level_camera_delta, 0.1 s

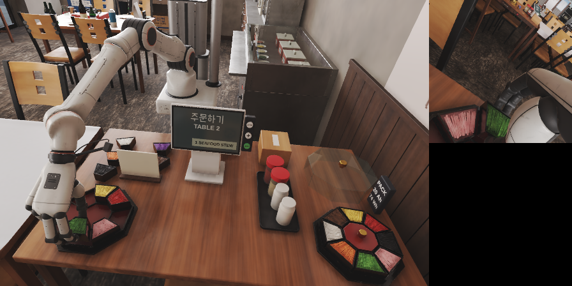R -368 644 439, 1 100 0, -7 0 -100, 51, tips 22 27 177, 34 99 178, 9 99 178, -14 60 80, -31 59 73. Base. Camera 719, 3 60 80, 100 -5 0

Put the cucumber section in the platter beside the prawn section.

R500520500500500500485t501520496i499491498m500488496r500500500l501500500
